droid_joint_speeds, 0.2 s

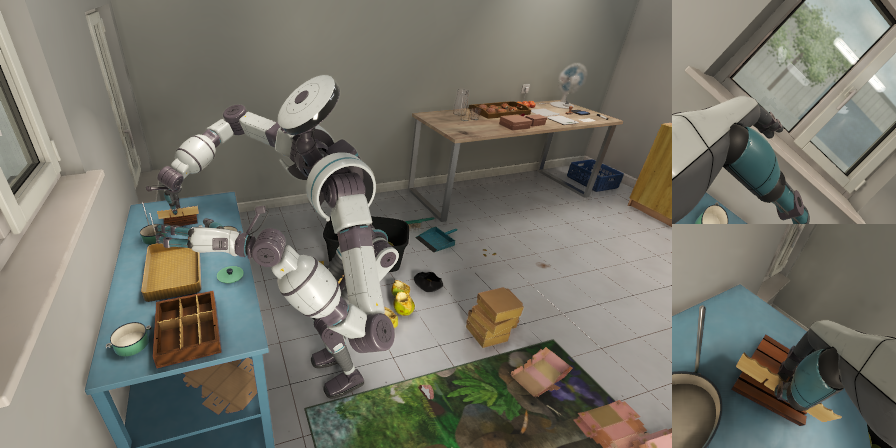R joints 131 69 -123 105 -120 93 -48, 648 -557 89, 0 0 -100, -4 -100 0, 0, tips 22 49 152, 29 67 154, 6 66 154. L joints 31 44 26 138 67 -46 78, 599 297 475, 47 -88 -10, -87 -44 -24, 119, tips 21 14 152, 30 -130 154, 6 -130 154. Torso joints 427. Base. Camera 577 1345 1078, -33 -79 -52, -92 38 1

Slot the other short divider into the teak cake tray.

[0.10, 0.06, 0.16, 0.23, 0.15, 0.32, 0.33, 1.00, 0.000, 0.000, 0.000, 0.000, 0.000, 0.000, 0.000, 0.000, 0.000, 0.00, 0.00, 0.00, 0.00, 0.00, 0.00, 0.00, 0.00, 0.000, 0.000, 0.000, 0.000, 0.000, 0.000, 0.000, 0.000, 0.000, 0.000, 0.000, 0.000, 0.00]
